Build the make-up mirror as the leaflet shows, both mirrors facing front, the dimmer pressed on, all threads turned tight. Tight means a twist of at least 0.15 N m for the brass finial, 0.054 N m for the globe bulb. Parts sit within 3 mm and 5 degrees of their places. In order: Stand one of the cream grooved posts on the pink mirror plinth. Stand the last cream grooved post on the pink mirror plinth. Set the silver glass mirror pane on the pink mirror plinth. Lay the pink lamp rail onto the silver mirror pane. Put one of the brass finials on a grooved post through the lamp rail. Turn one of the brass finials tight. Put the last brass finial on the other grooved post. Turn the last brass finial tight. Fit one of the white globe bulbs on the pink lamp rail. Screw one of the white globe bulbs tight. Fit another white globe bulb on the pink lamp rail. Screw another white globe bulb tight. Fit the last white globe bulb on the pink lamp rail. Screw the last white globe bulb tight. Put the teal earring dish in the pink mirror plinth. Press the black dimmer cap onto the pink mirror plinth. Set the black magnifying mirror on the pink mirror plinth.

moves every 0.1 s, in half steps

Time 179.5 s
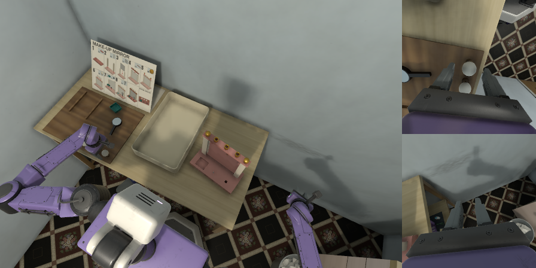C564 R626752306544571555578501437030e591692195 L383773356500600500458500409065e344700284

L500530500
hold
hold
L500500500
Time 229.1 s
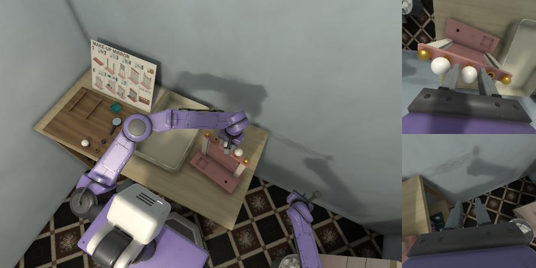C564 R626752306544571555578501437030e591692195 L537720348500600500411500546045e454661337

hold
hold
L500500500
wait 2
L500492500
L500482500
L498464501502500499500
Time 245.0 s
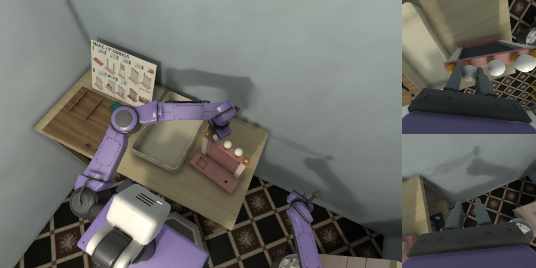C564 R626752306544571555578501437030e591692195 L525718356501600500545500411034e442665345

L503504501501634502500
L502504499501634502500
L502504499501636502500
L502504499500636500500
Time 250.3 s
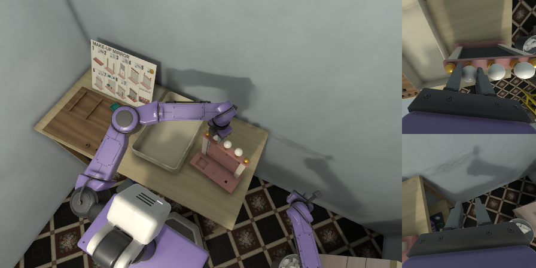C564 R626752306544571555578501437030e591692195 L526719356500600500556500417034e442666345

L500500500500632500500
L500500500500630500500
L500500500500630500500
L500500500500630500500
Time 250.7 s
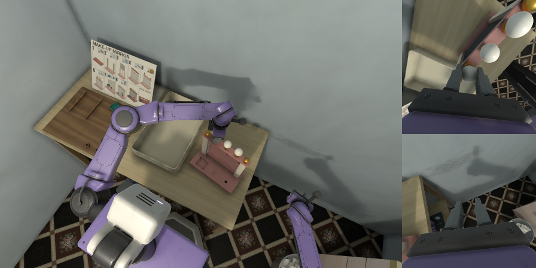C564 R626752306544571555578501437030e591692195 L526719356500600500480500402034e442664345

L500500500500632500500
L500500500502632499500
L500500500502630499500
L500500500500630500500
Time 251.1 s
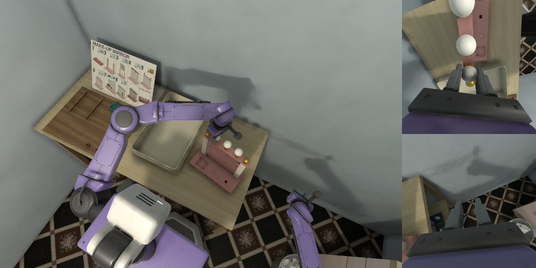C564 R626752306544571555578501437030e591692195 L526719356500600500416500446034e442663344

L500500500501630502500
L500500500500630500500
L500500500500628500500
L500500500500614500500
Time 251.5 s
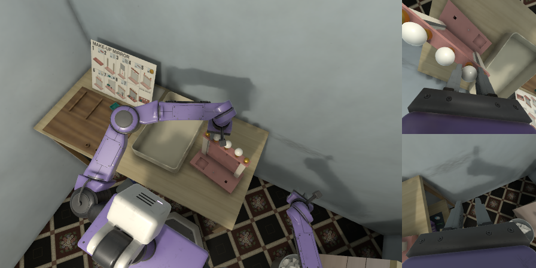C564 R626752306544571555578501437030e591692195 L526719356500600500401500513034e442662344

L500500500500598500500
L500500500500584500500e503480489
L500500500500558500500e504468482
hold
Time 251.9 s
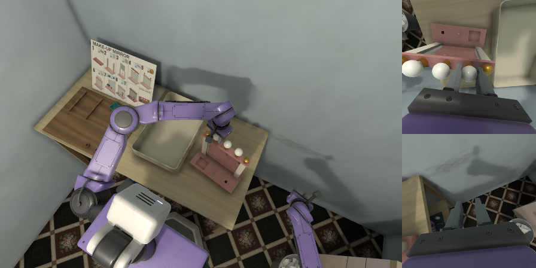C564 R626752306544571555578501437030e591692195 L526719356500600500428500569034e443660342

hold
hold
hold
L500500500502500499509
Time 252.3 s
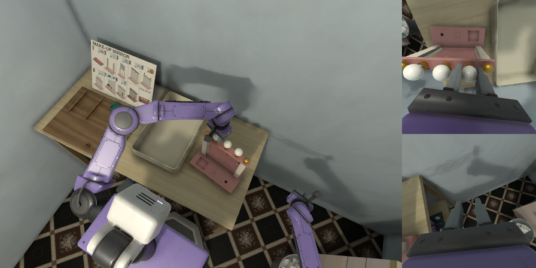C564 R626752306544571555578501437030e591692195 L526719356500600500430500572034e443658341

hold
hold
hold
L498500501500484500500
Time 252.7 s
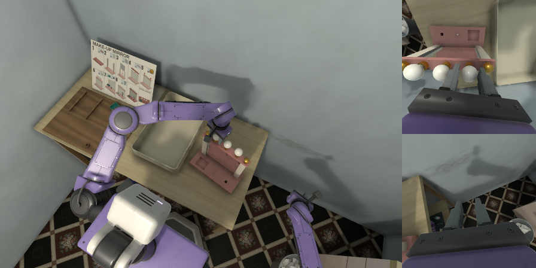C564 R626752306544571555578501437030e591692195 L526719356501600501430500572043e443658341

L500500500500444500500
L500500500500402500500
L500500500500378500500
L500500500499372498500
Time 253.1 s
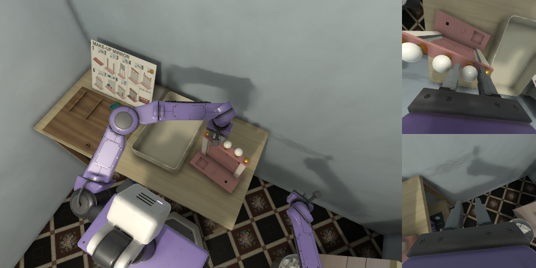C564 R626752306544571555578501437030e591692195 L526719356500600501405500532043e443658341

L500500500499370498500
L500500500499370498500
L498498501500370500500
L500498500500370500500
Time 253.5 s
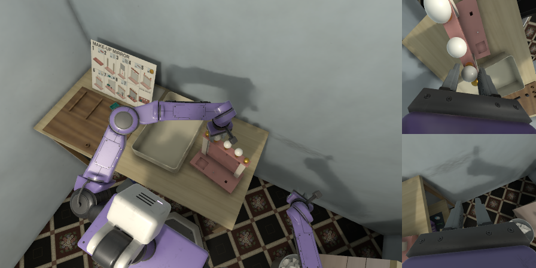C564 R626752306544571555578501437030e591692195 L526719356500600500410501456043e443658341

L500498500500370500500
L499500498499370498500
L499500498499370498500
L498500501499370498500e498494497
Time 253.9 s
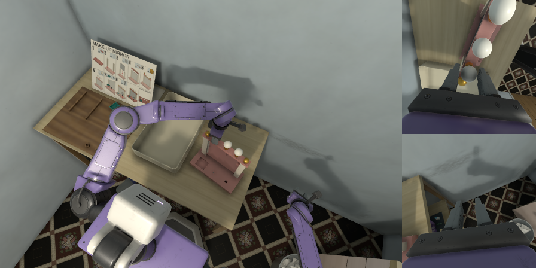C564 R626752306544571555578501437030e591692195 L526719356500600500469500405043e443658341

L500500500500370500500
L500500500500370500500
L499500498500370500500
L500500500500370500500
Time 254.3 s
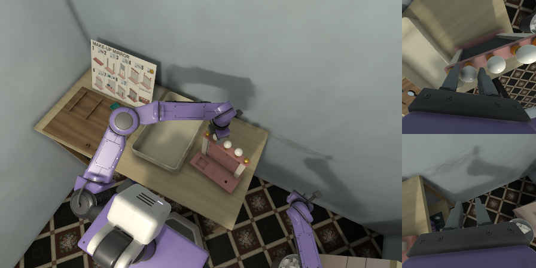C564 R626752306544571555578501437030e591693195 L526719356500600500546500411043e443657341

L498500501500370500500
L500500500500386500500
L500500500500426500500
hold
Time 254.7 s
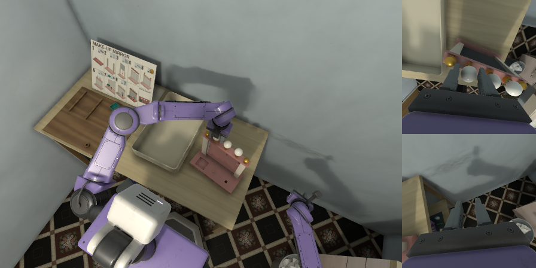C564 R626752306544571555578501437030e591693195 L526719356500600500592500460043e443657340

hold
L500500500500500500489
hold
hold
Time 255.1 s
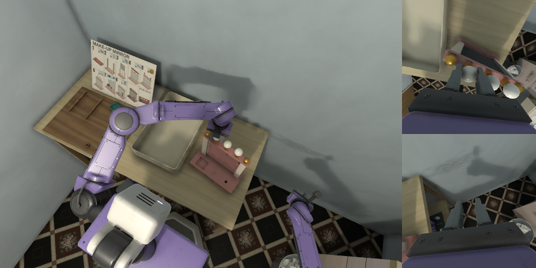C564 R626752306544571555578501437030e591693195 L526719356500600500593500463034e444657340

L499500498
L499500498500516500500
L500500500500552500500
L500500500500590500500
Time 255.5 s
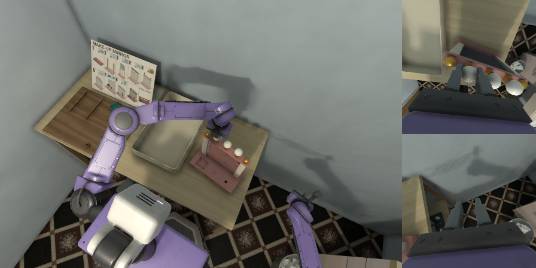C564 R626752306544571555578501437030e591693195 L526719356500600500585500448034e443657341

L500500500500612500500
L500500500500620500500
L500500500500620500500
L500500500500620500500
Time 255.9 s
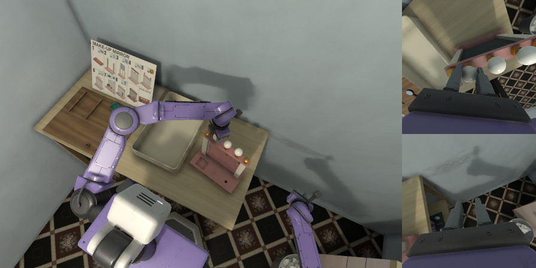C564 R626752306544571555578501437030e591693195 L526719356500600500530500405034e443658341

L500500500500620500500
L500500500502622499500
L500500500502622499500
L500500500500620500500
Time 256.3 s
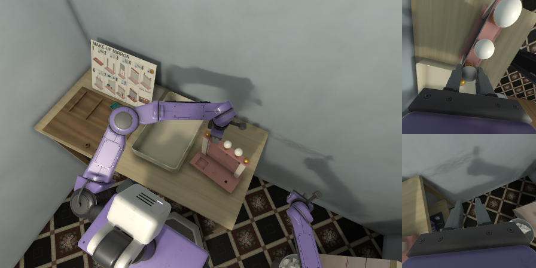C564 R626752306544571555578501437030e591693195 L526719356501600500458500409034e443658341

L500500500501620502500
L500500500501620502500
L498500501502622499500
L500500500500620500500
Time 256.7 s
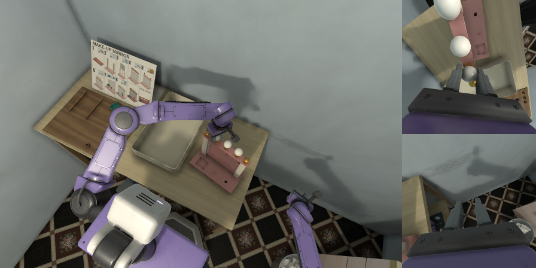C564 R626752306544571555578501437030e591693195 L526719356501600500408501461034e443658341

L500500500500620500500
L500500500500612500500
L500500500500596500500
L500500500500574500500
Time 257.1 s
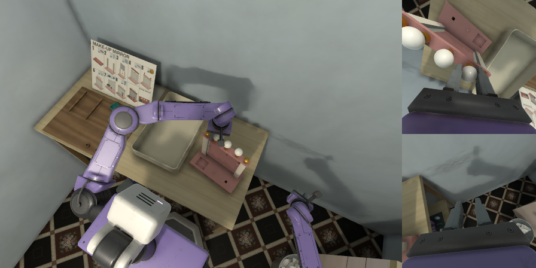C564 R626752306544571555578501437030e591693195 L526719356501600500403500524035e443659342

L500500500500554500500
L500500500500536500500
L500500500500520500500
hold
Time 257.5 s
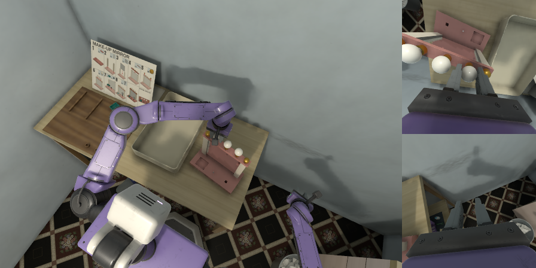C564 R626752306544571555578501437030e591693195 L526719356501600500410500543034e443659342

L500500500500504500500
hold
hold
L500500500500500500511
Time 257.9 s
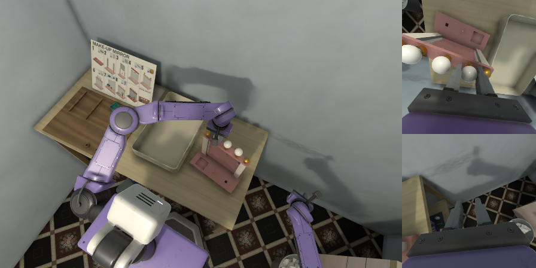C564 R626752306544571555578501437030e591693195 L526719356501600500410500544036e443659342

hold
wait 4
L500492500
L498482501
L499464503502500499500
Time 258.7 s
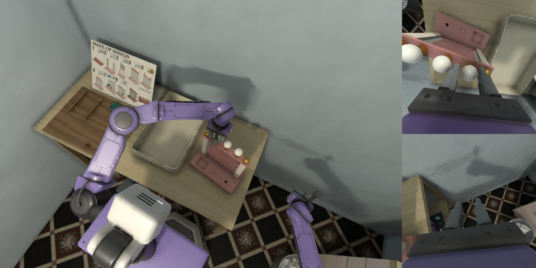C564 R626752306544571555578501437030e591693195 L526718356501600500410500544045e443658341

L495448507503496498513
L488434523510488494500
L476428543517478490518
L457432570528464484500e438458496
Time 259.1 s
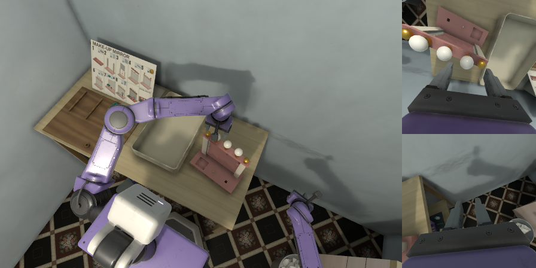C564 R626752306544571555578501437030e591693195 L524708360503600506408501539076e440654340

L439440590534454478510
L419456604534444471500
L402472606533438465500
L389488604528436461500
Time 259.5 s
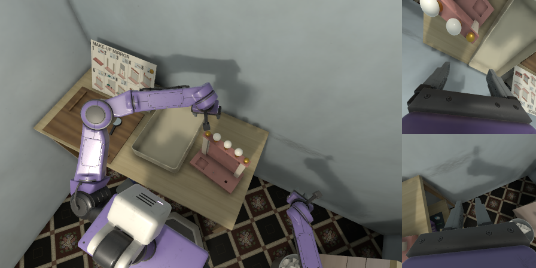C564 R626752306544571555578501437030e591693195 L511699377514595528401511509086e422649341

L382500597523436459500
L378510590517438458500
L376518585513440458500
L374524578508442457500
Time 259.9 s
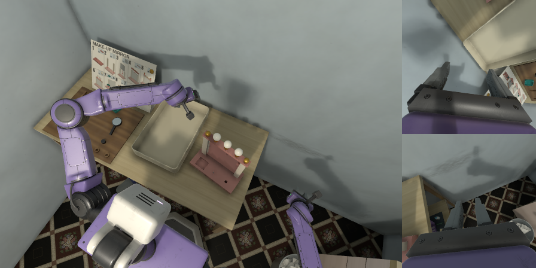C564 R626752306544571555578501437030e591693195 L493700391522587544408534479086e398654342

L372530575503446457500
L372538570500448456500
L371542569498448455500
L371546564493450456500
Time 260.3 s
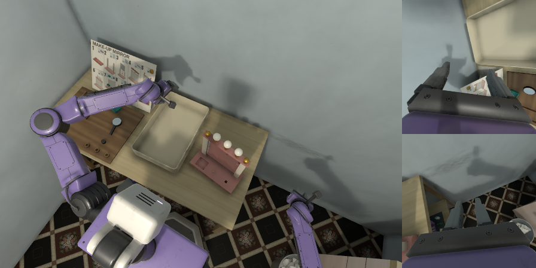C564 R626752306544571555578501437030e591693195 L471705405528579555432556453086e377667338

L372548561490450455500
L371554557487452457500
L372556554485452458500
L372560550482454457500
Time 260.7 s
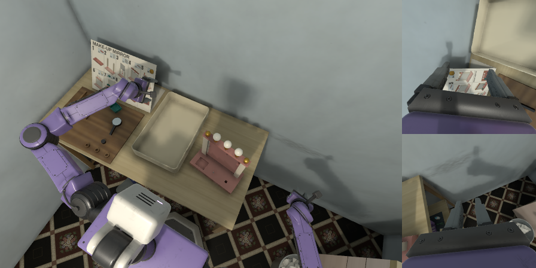C564 R626752306544571555578501437030e591693195 L445715417532574559472567431086e363681331

L373564547481454458500
L373570544476454458500
L374572542475454459500
L375576539471454461500
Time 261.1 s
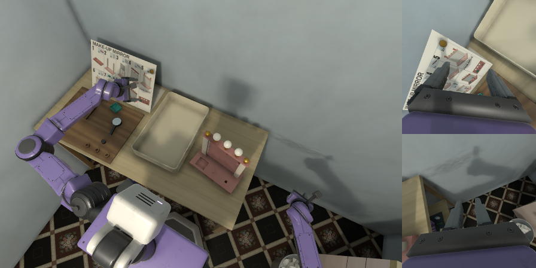C564 R626752306544571555578501437030e591693195 L423727425535573558510559420086e356690323

L376582533470454464500
L379588530467454466500
L384592522463454468500
L389600515460454470500
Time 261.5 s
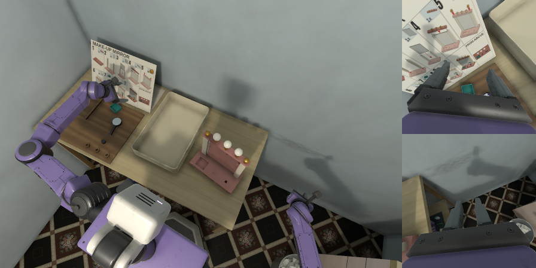C564 R626752306544571555578501437030e591693195 L401742430536577553543536418086e355693322

L396604506457454474500
L409600501459458480500
L426588496463462484500
L449568495472472491500
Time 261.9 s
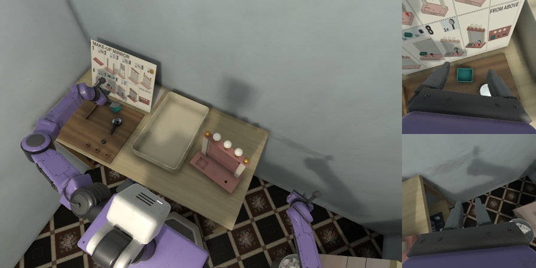C564 R626752306544571555578501437030e591693195 L384760431535584542567508427086e360690328

L468550493481482495500
L484528495489490497500
L494512497
hold
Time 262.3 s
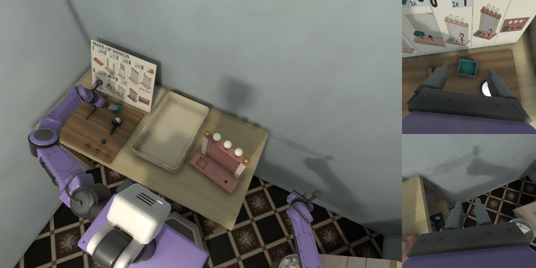C564 R626752306544571555578501437030e591693195 L380767430534586537574500432086e363689331

hold
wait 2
L503508501
L505520504
L509538511499502503500
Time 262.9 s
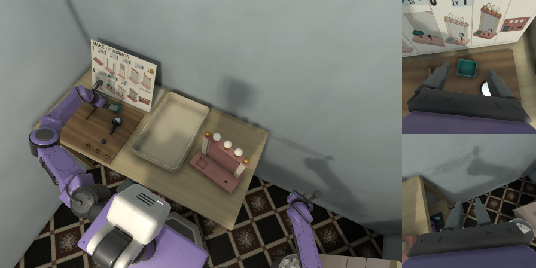C564 R626752306544571555578501437030e591693195 L381768430534586537574500433086e363689332

L511550515
L514556517
L511554515
L509540511
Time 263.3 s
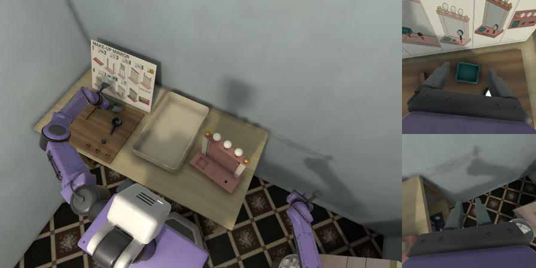C564 R626752306544571555578501437030e591693195 L383777433534587536573500432086e370692338

L506528506
L505514504
hold
hold
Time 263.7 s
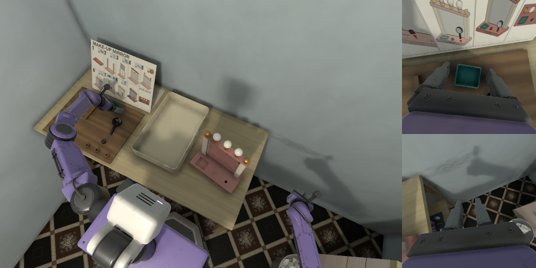C564 R626752306544571555578501437030e591693195 L383781434534587536573500432086e372694340

L500498500500500500466
hold
hold
L500500500
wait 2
L500492500
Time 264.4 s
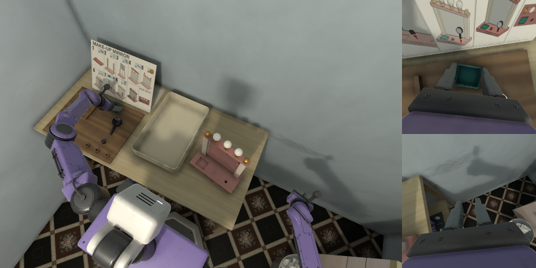C564 R626752306544571555578501437030e591693195 L383781434534587536573500432055e373694340

L499484498
L503466494
L506450483
L518432467500498500500
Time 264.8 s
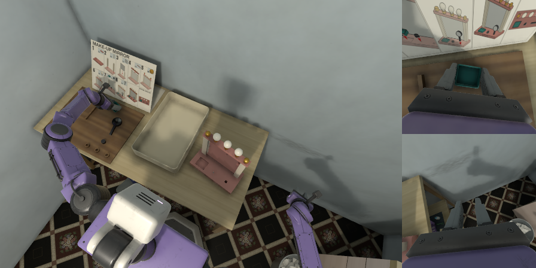C564 R626752306544571555578501437030e591693195 L384776433533587537573501432055e369691337

L532424447
L556422429499498498500
L574426416
L590432412500498500500e445556416
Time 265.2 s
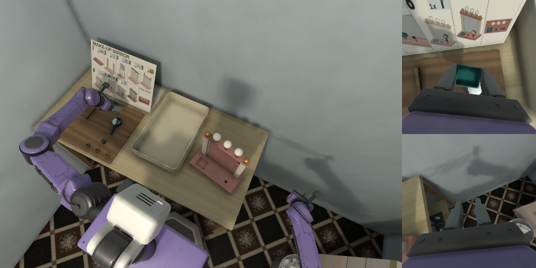C564 R626752306544571555578501437030e591693195 L390764424533587537574500433055e356693323

L599440411500498500500e465546435
L608450411498496501500
L616456413
L620464416
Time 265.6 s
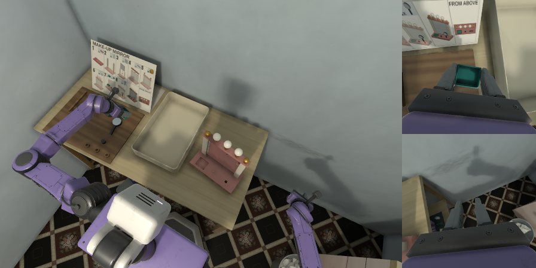C564 R626752306544571555578501437030e591693195 L408754409532587538575501434055e351699313

L624472418499498498500
L625478420
L627484421499498498500
L628486422500498500500
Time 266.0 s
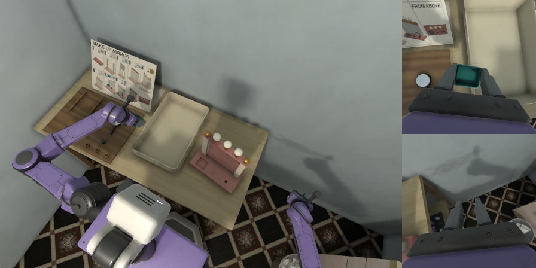C564 R626752306544571555578501437030e591693195 L429749394532587538576500435055e352697316

L629492424500496500500
L630496426
L630500426
L630504426499498498500
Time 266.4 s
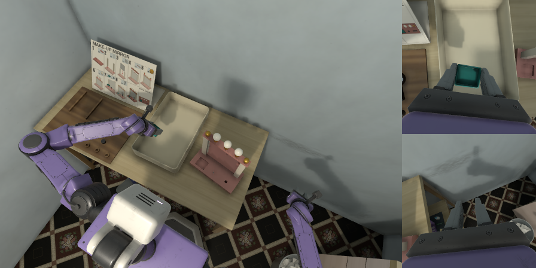C564 R626752306544571555578501437030e591693195 L455748380531587539578501437055e361687329

L630508426
L631514428499496498500
L631520428
L630528426499496498500
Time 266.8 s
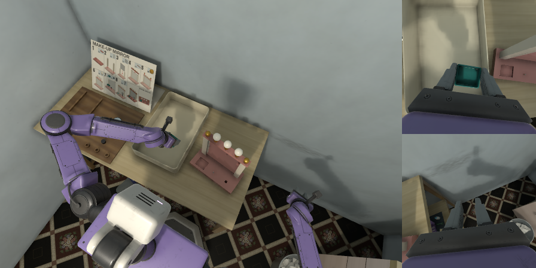C564 R626752306544571555578501437030e591693195 L478750367530587539579501439055e382675344

L627536428
L623546430499496498500
L616556437
L604566448
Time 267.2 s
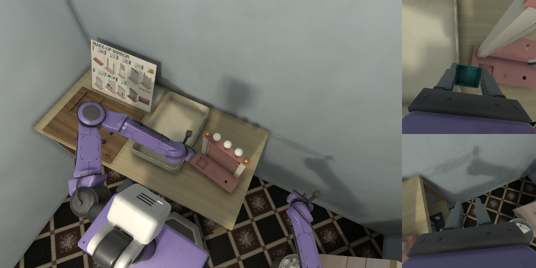C564 R626752306544571555578501437030e591693195 L499758354529587540580500440055e410674352

L588570461499498498500
L566566479
L545554490
L525540500
